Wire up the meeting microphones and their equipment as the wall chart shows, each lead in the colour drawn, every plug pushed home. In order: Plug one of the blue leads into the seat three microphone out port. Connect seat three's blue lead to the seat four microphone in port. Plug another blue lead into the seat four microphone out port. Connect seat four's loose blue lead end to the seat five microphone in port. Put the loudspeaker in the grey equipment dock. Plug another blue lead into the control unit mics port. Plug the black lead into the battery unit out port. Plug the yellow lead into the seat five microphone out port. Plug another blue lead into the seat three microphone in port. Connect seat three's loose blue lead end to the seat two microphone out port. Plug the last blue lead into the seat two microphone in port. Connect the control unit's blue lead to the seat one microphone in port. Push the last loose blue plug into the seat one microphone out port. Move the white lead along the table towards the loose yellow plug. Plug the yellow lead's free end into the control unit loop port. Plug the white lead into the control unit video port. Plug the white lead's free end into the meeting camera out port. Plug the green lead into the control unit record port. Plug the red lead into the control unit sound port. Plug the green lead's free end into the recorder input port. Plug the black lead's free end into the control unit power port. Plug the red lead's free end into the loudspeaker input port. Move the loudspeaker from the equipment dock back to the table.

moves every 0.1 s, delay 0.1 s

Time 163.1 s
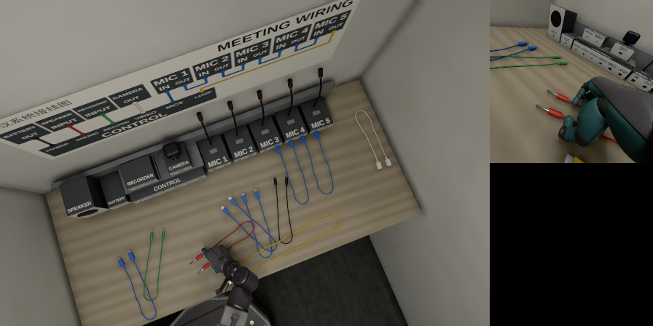C579 R466844218473594480439499580009t518528604i518567605m506536587r491532578l481532570e492788186

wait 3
R499500501
hold
R499501501
hold
hold
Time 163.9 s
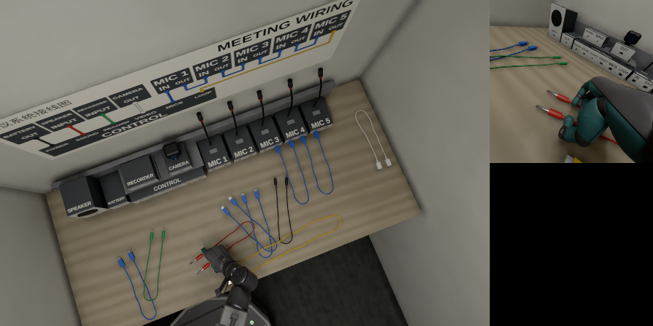C579 R465844218473594480439500580009t518528604i518567605m506536587r491532578l481532570e492788186

hold
R498501499
R497502497500499500500
R496502496
R496502497500499500500
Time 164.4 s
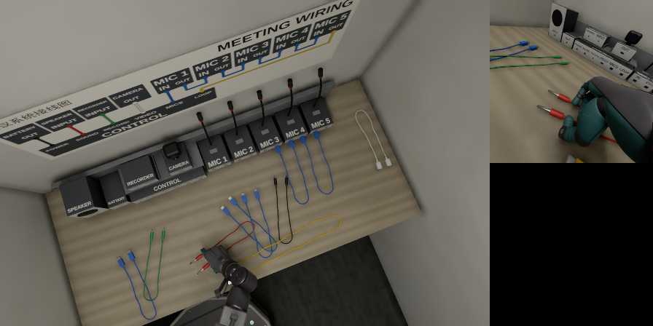C579 R465845217473594480439499579009t518528604i518567605m506536587r491532578l481532570e492788186

R496503497
R497503497500499500500
R497503496
R496503496500499501500
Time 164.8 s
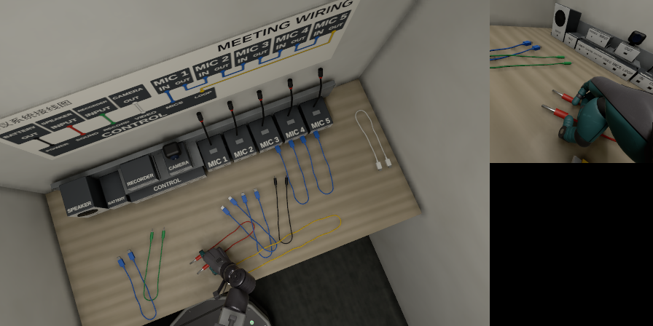C579 R463846215473594480438499578009t518528604i518567605m506536587r491532578l481532570e490789184

R496503496
R496503497499499500500
R497503497
R497503498500499500500
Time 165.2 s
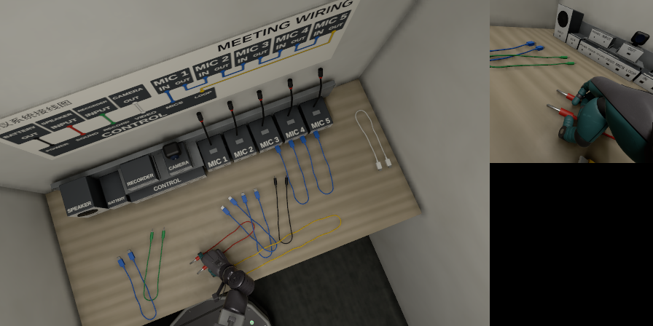C579 R462847213473594479437499578009t518528604i518567605m506536587r491532578l481532570e489790183

R497504498
R497505498
R498505499
R499506500
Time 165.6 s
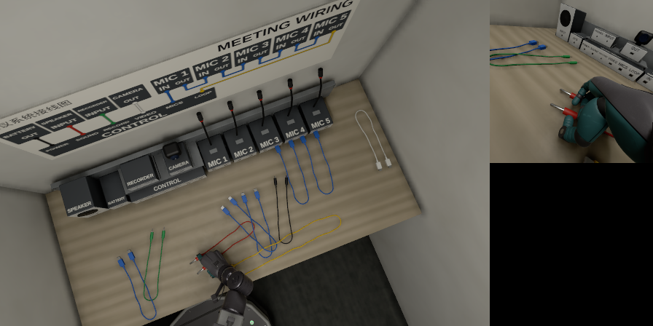C579 R461849212473594479436499577009t518528604i518567605m506536587r491532578l481532570e489792182

R499506500
R500506501
R500505501
R500504501
